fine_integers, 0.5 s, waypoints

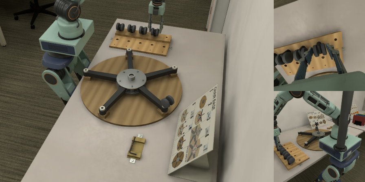R 443 376 73, 0 0 -100, 100 1 0, 57. Base. Camera 724 -1263 1116, -17 69 -70, 97 25 1
44291,37599,7296,-22102,-22290,52,5662,0,0,0

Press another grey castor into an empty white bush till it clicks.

44294,37589,6544,-22097,-22307,7,2963,-17,11,0
